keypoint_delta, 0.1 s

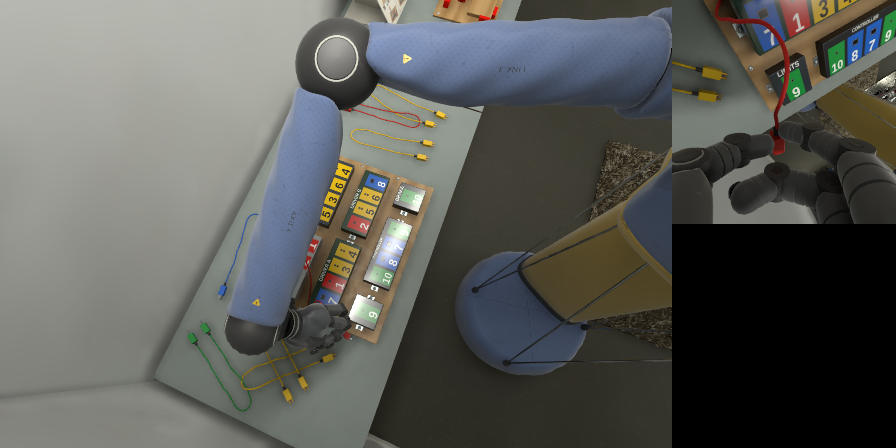R -34 978 63, 55 84 -1, 67 -43 61, 0, tips 0 -22 166, 15 3 172, -15 -26 118. Base. Camera 2005, -5 95 32, 100 5 0

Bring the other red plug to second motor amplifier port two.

R492501544498496472503495464t500505498i500492496m500501500
